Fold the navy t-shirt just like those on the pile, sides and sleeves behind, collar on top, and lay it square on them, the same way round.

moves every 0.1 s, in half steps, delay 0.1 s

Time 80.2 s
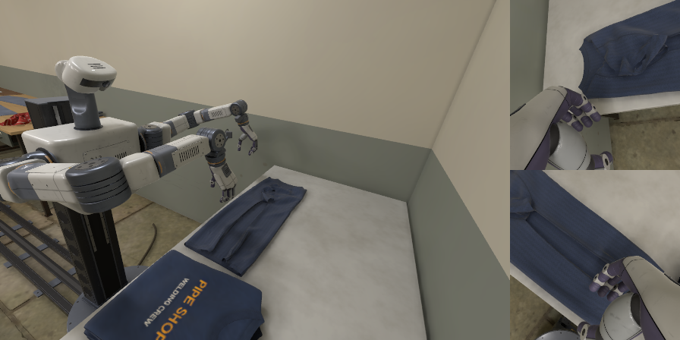C525 R475611437462583541583550474044t515517624i521576625m504577625r487577622l472579610e423566356 L496609537472596502404472506044t515483624i521424625m504424625r487423622l472421609e415582571

R458472549554526540500e490512471
R458462549556530545500e490514471
R465450545558534551500e490516471
R472440540557538557500e485514466
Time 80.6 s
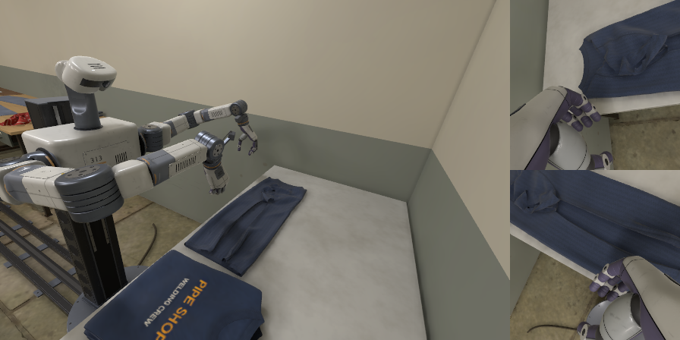C525 R467606448455552572563576484044t515517624i521576625m504577625r487577622l472579610e421569351 L496609537472596502404472506044t515483624i521424625m504424625r487423622l472421609e415582571

R480430532559540562500e485518466
R490424524560542568500e485520466
R503420513560544574500e481520462
R516418499557546579500e482518464
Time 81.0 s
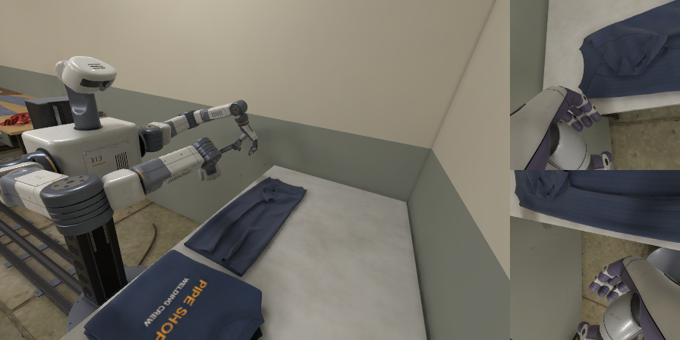C525 R463591456467503594527596506044t515517624i521576625m504577625r487577622l472579610e419572345 L496609537472596502404472506044t515483624i521424625m504424625r487423622l472421609e415582571

R528420485556544585500e480520463
R538428472554544589500e478522463
R548442461553544591500e475520461
R555456451552542594500e474516463
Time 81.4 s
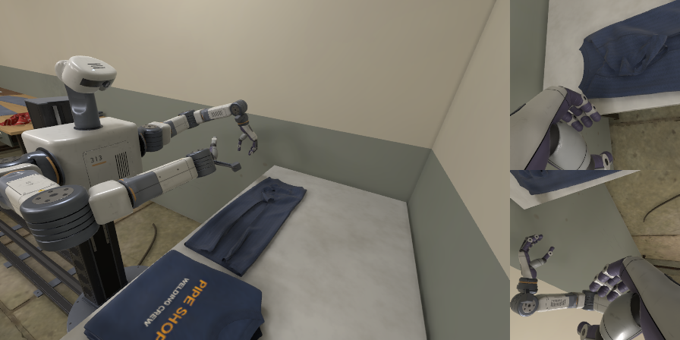C525 R469574454508459591481589542044t515517624i521576625m504577625r487577622l472579610e415575338 L496609537472596502404472506044t515483624i521424625m504424625r487423622l472421609e415582571

R557472443548540597500e475516465
R558490437547538599500e471514464
R553508433545536598500e472514466
R547528432541534598500e468510464
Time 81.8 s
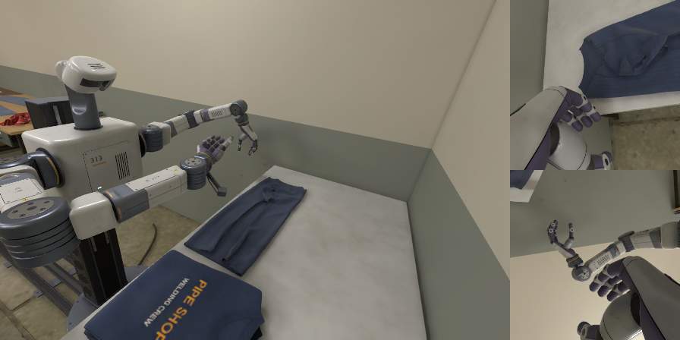C525 R482567442560455566453546575044t515517624i521576625m504577625r487577622l472579610e410577331 L496609537472596502404472506044t515483624i521424625m504424625r487423622l472421609e415582571

R537542434539530597500e469508467
R526556437536528595500e470510470
R516566441536526595500e468510469
R501572447533524592500e469508472
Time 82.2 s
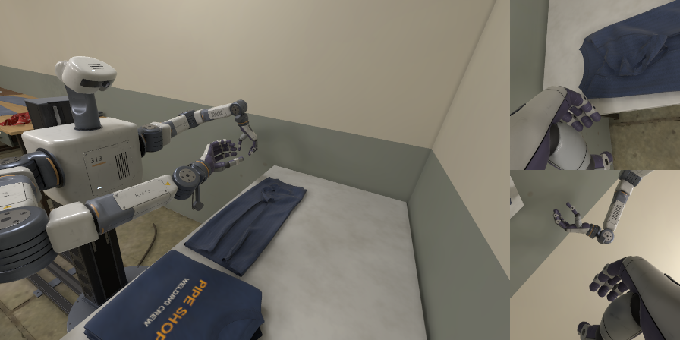C525 R491576428591491541458492590044t515517624i521576625m504577625r487577622l472579610e404579325 L496609537472596502404472506044t515483624i521424625m504424625r487423622l472421609e415582571

R489576454530522588500
R479580461527520587500
R470578465524518583500e471502477
R460572472522516578500e474502481
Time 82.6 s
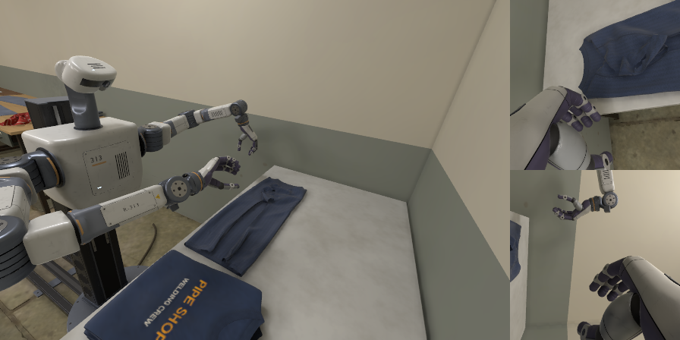C525 R489593419587538530489456589044t515517624i521576625m504577625r487577622l472579610e398580320 L496609537472596502404472506044t515483624i521424625m504424625r487423622l472421609e415582571

R455564478520514572500e476508481
R451558482518512567500e478504485
R451550487517510560500
R452544490514508554500
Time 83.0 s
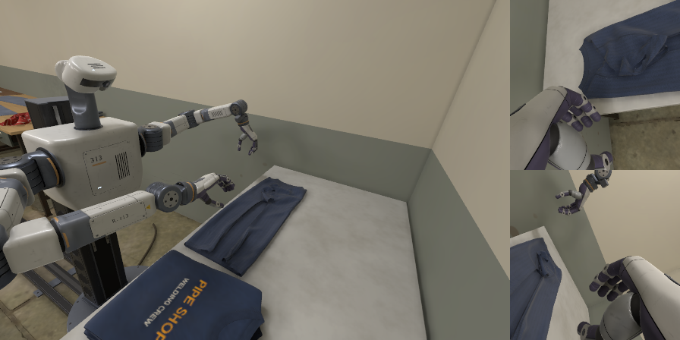C525 R480607414562572531522446581044t515517624i521576625m504577625r487577622l472579610e393581316 L496609537472596502404472506044t515483624i521424625m504424625r487423622l472421609e415582571

R456534494513506546500
R460528496509506540500
R466522497507504532500
R472516498506504525500
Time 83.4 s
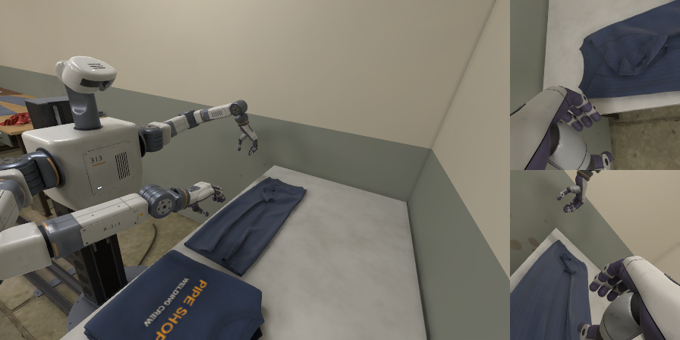C525 R471614413541584536541448575044t515517624i521576625m504577625r487577622l472579610e390582314 L496609537472596502404472506044t515483624i521424625m504424625r487423622l472421609e415582571

R481510497505502518500e495498497
R489506499504500511500e496492498
R496502500e498494499
hold
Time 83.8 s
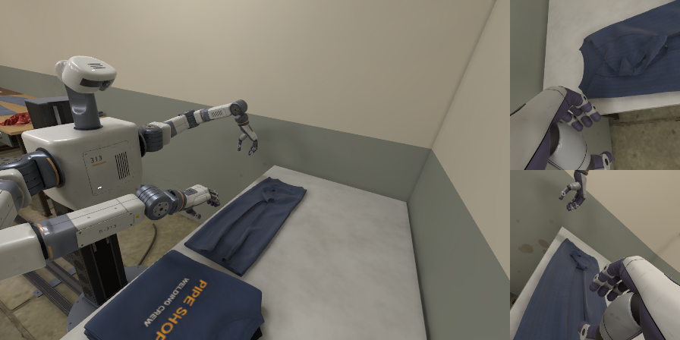C525 R466617412527588538551453572044t515517624i521576625m504577625r487577622l472579610e389582313 L496609537472596502404472506044t515483624i521424625m504424625r487423622l472421609e415582571

hold
hold
R500502500 L505502489500504500500
R500504500497500501500 L508502479498508499500
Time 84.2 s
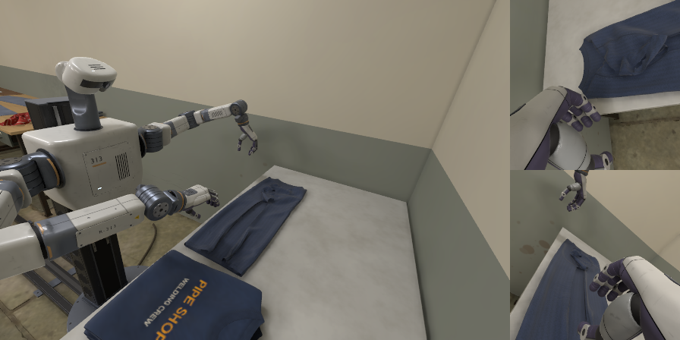C525 R465617412527588539551453572044t515517624i521576625m504577625r487577622l472579610e388581313 L496609537472596502404472506044t515483624i521424625m504424625r487423622l472421609e415583571

R500504500 L513504469498512499500
R500504500496500503500 L515504465499514497500
R497506501 L517506457499516497500
R497508501496500503500t500502500 L519506452499518497500
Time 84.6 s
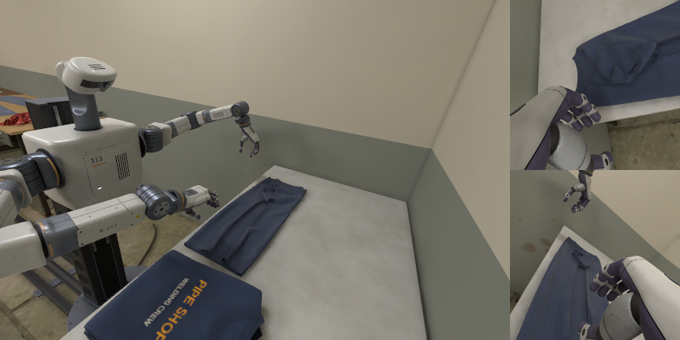C525 R465618412526589537551455573044t515517624i521576625m504577625r487577622l472579610e389581314 L499610531474596504405473514044t515483624i521424625m504424625r487423622l472421609e419583570

R498508499496500503500t501500500m500499500 L519506447497520496500
R500508500495498502500 L522506442497522496500t500499500r500501500
R500510500495498502500t500499500 L522508437497524496500
R497510501494498504500t500501500m500501500r500499500l500499500 L524510434497526496500
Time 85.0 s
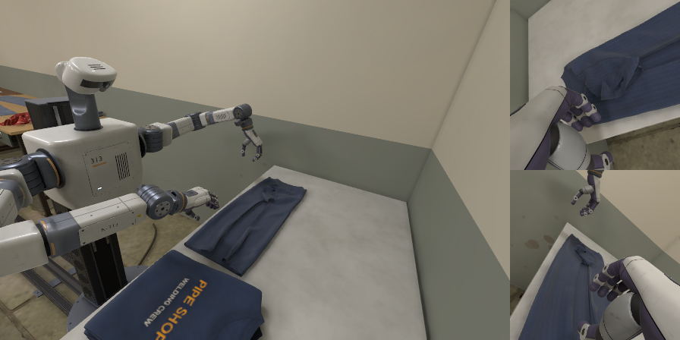C525 R465620412525590535552457574043t515518624i521576625m504576625r487577622l472579610e389580314 L502611522476597505407475526043t515483624i521424625m504424625r487423622l472421609e425583568

R498512499496500505500t500500501i500499500m500500501 L524510429497528496500
R498510499494500504500 L524512425495530496500t500499500l500501500
R497512501494500504500m500499500 L522512419495530496500t500500501i500501500m500501500
R497512501494498504500t500502499 L521514417495532496500t500500501
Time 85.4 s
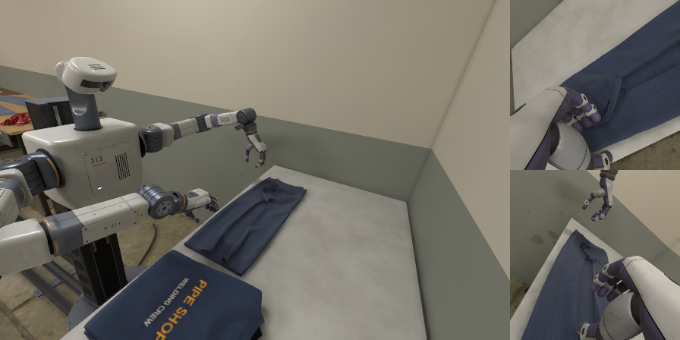C525 R464622412522592531552462576043t515518625i521576625m504576626r487576622l472578610e390580315 L507613507480598508413479545042t515481624i521424625m504424625r487424622l472422609e433584564

R497516501494498504500t500501499 L520514414496534494500t500501500
R498516499493498505500 L519514411496534494500t500500499e552504467
R497516501493498505500 L518516409496534494500e553504466
R497514501491498505500r500499500 L515516407495536496500t500498500r500501500l500501500e554504462
